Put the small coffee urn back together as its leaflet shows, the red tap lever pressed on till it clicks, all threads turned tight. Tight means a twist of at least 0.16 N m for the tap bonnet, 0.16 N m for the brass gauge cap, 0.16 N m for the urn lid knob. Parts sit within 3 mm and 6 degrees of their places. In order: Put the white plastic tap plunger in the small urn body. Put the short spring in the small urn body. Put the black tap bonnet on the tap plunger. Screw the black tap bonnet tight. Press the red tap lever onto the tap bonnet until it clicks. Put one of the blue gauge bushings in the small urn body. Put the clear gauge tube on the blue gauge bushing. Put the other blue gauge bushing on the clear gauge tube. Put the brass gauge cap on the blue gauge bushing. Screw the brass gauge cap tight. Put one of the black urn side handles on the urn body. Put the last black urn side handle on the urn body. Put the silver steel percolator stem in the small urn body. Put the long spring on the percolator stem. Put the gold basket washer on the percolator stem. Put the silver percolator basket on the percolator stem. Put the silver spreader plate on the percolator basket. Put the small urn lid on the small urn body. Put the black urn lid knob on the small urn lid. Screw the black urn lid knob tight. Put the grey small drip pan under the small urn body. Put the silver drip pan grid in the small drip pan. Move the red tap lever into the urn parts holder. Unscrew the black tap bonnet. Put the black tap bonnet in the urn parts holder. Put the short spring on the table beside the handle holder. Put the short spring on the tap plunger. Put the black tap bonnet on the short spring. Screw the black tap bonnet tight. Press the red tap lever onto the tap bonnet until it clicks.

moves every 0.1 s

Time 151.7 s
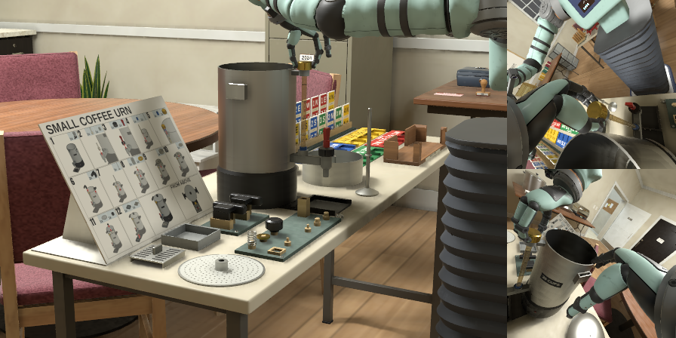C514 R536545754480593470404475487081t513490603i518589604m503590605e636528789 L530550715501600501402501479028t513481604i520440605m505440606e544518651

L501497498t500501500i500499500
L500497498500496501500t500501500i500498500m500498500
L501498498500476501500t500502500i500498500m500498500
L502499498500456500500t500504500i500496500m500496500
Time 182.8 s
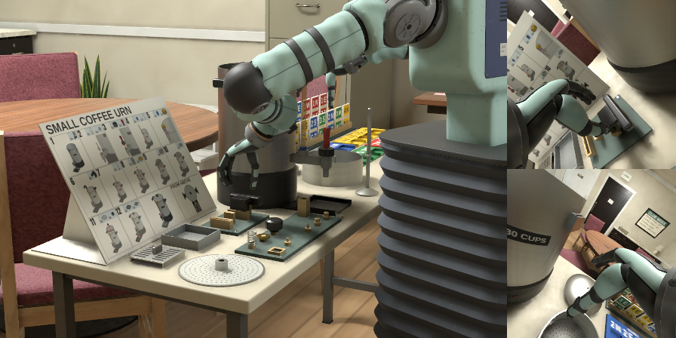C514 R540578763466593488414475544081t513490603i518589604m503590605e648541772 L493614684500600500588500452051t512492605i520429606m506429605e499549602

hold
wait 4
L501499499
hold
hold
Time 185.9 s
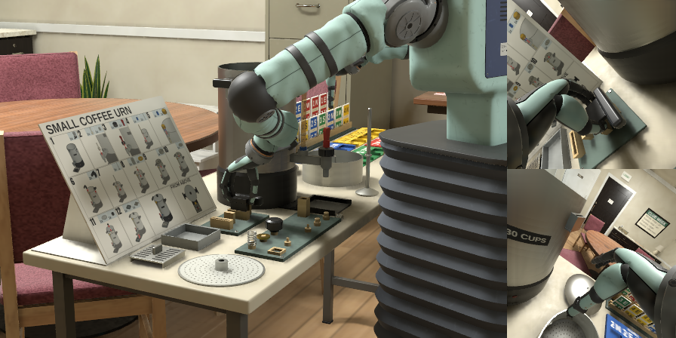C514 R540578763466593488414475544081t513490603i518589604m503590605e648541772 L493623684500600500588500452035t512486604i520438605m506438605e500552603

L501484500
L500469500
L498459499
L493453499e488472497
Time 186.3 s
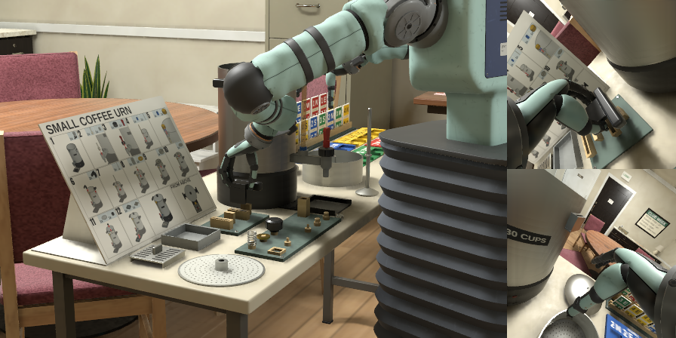C514 R540578763466593488414475544081t513490603i518589604m503590605e648541772 L493611684500600500588500452035t512486604i520439605m506438605e498547601

L488449499e488467497
L485447500t502482496e489464497
L484446500
L484446499
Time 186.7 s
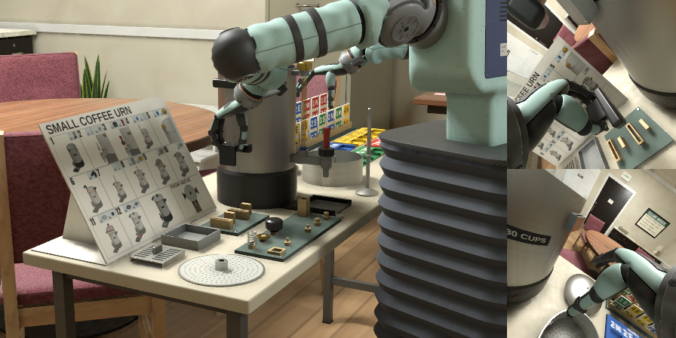C514 R540578763466593488414475544081t513490603i518589604m503590605e648541772 L486589684500600500588500452035t513486604i520439605m506438605e493531599

L483446499
L484446500
L485446502
L487446504
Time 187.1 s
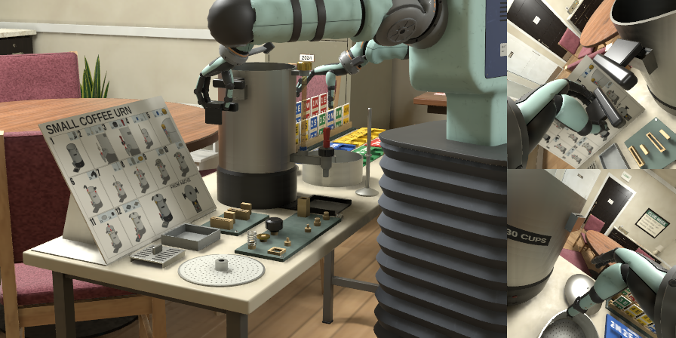C514 R540578763466593488414475544081t513490603i518589604m503590605e648541772 L479566684500600500587500452035t513486604i520439605m506438605e492517597

L492447511
L498449520
L506457530
L514464537
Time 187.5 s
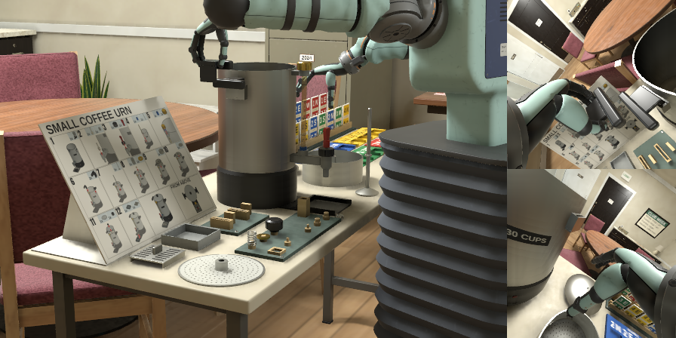C514 R540578763466593488414475544081t513490603i518589604m503590605e648541772 L477544692500600500588500452035t513486604i520439605m506438605e489510607

L521473542
L526481545
L528485546
L529487546
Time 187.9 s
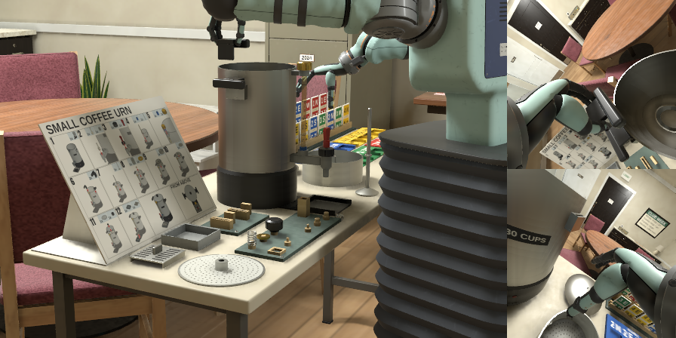C514 R540578763466593488414475545081t513490603i518589604m503590605e648541772 L487535712500600500588500452035t513486604i520439605m506438605e488508630

L530489545
R501498499 L530491545
L530495545e517499550
L530499545e521504550
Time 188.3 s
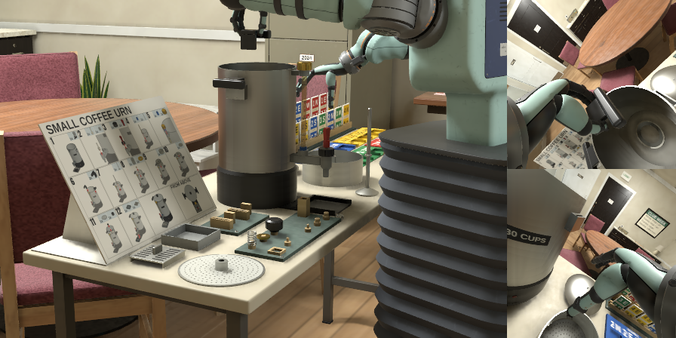C514 R540578763466593488414475545081t513490603i518589604m503590605e648541772 L500532733500600499588500452035t513486604i520439605m506438605e494504653

L531506544
L530512541
L528519535
L524526528
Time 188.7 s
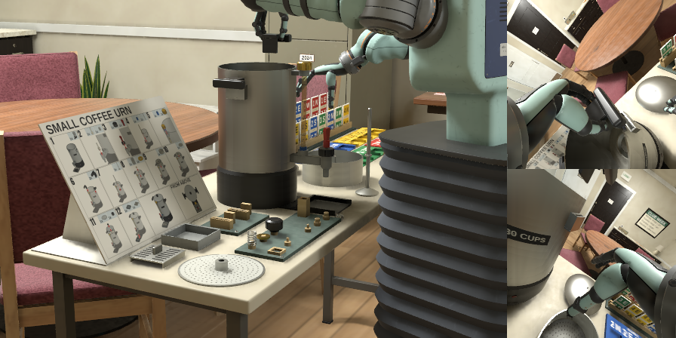C514 R540578763466593488414475545081t513490603i518589604m503590605e648541772 L513538752500600499588499452035t513486604i520439605m506438605e505506672

L513527513
L503525500
L498515495
hold
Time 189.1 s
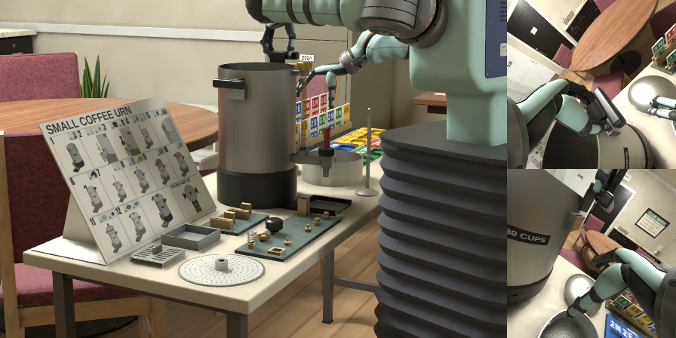C514 R540578763466593488414475545081t513490603i518589604m503590605e648541772 L517548755500600500588500452035t513486604i520439605m506438605e507512675

L500499498501499500500
hold
L501498499500500500500
L500499498
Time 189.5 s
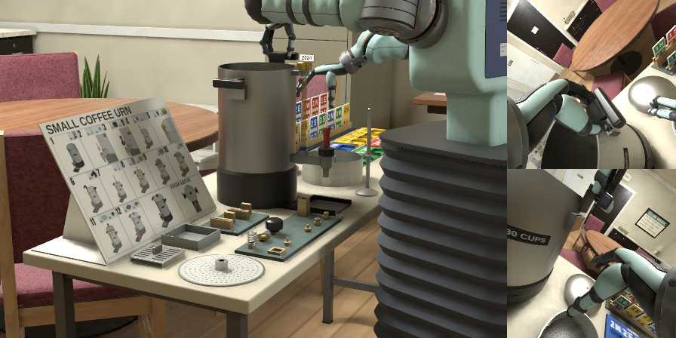C514 R540578763466593488414475544081t513490603i518589604m503590605e648541772 L517548755500600500588500452035t513486604i520439605m506438605e507512675

L499503497502498499500
L498506496504496498500
L499508496
L500510498
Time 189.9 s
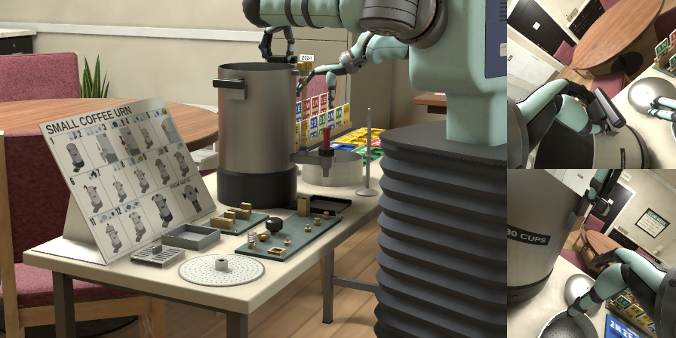C514 R540578763466593488414475544081t513490603i518589604m503590605e648541772 L516551754501600504589500455035t513486604i520439605m506438605e506514674

L501514499501500500500
L501517498
L501510498
hold
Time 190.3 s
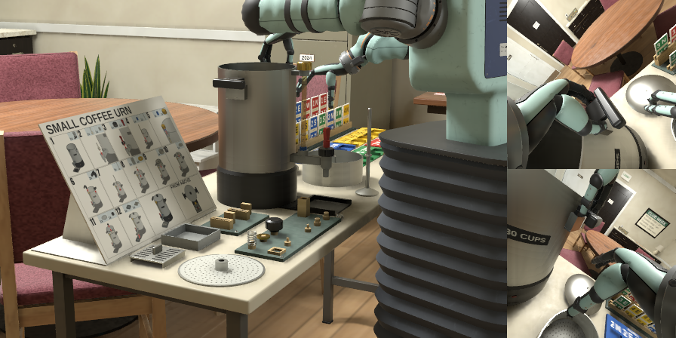C514 R540578763466593488414475544081t513490603i518589604m503590605e648541772 L516557755501600504589501455035t512486604i520439605m506438605e506518673

Lt503482497m499510497
hold
Lt502486498i499507499m499508498
Lt500495500i500502500m500503500
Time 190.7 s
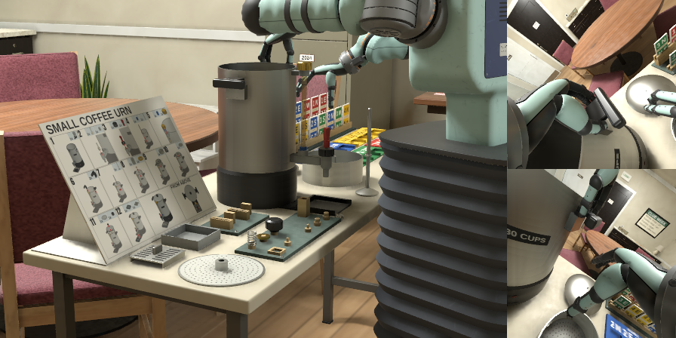C514 R540578763466593488414475544081t513490603i518589604m503590605e648541772 L516557754501600504589501455035t513486604i520438605m506438605e506518673

Lt500501500i500499500m501500500
Lt500501500i500499500m500499500
Lt500502500i500498500m500498500
Lt500502500i500498500m500498500
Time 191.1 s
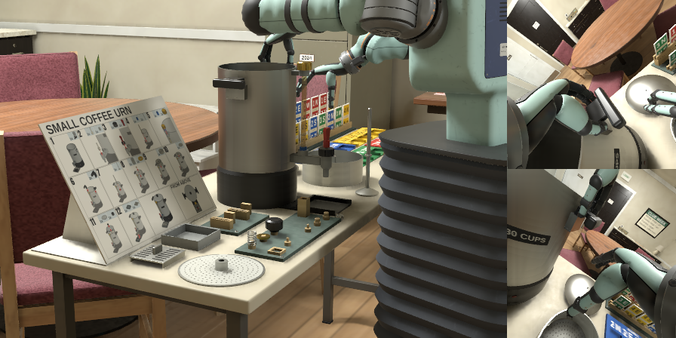C514 R540578763466593488414475544081t513490603i518589604m503590605e648541772 L516557754501600504589501455039t512488604i520436606m506436606e506518673

Lt500505500i500494500m500494500
Lt500505500i500493500m500493500
hold
hold
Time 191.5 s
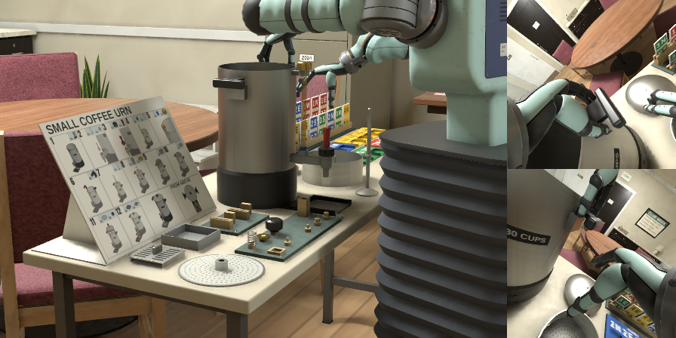C514 R540578763466593488414475544081t513490603i518589604m503590605e648541772 L516557754502600505589501455050t512492605i520429606m506429606e506518673

hold
Lm499500500
L500496498
L501485498
L502473496500502500500t500498500i500502500m500502500
